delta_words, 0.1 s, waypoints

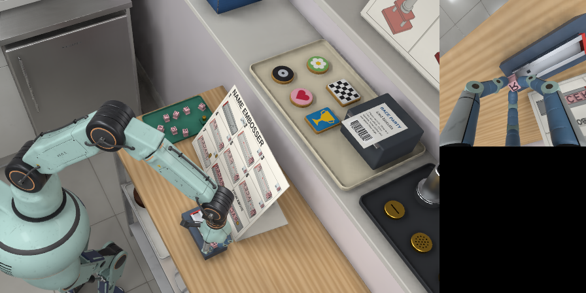R 52 1475 699, 0 100 0, 55 0 84, 19, tips 0 -17 146, 16 9 146, -15 9 146. Base. Camera 1544, 4 81 59, 100 -5 0

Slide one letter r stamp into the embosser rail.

R right 3 down 9 away 2 tipaway 0 close 15t500502499i498498499m502498499 B500500500
